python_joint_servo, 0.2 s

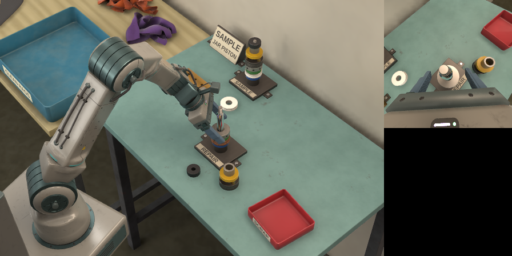R joints 40 28 35 120 -81 43 -62, 537 -195 101, 27 -51 -81, -88 -47 0, 84. Torso joints 516. Camera -535 -872 1455, 55 40 -73, 55 -83 -4
arm.servo_j([0.699, 0.496, 0.609, 2.102, -1.420, 0.746, -1.081])
arm.gripper.move(0.084)
torso.move(0.516)

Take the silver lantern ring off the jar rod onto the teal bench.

arm.servo_j([0.697, 0.498, 0.604, 2.106, -1.438, 0.739, -1.060])
